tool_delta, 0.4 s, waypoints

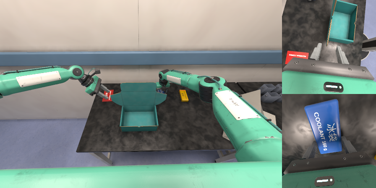R 179 710 626, -1 100 -2, 99 1 15, 75. L -216 503 436, 58 82 1, 3 -1 -100, 45. Base. Head -1 49. Camera 728, 0 75 66, 100 0 0

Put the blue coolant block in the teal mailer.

R489510372500501483490 L500500500 B500500500
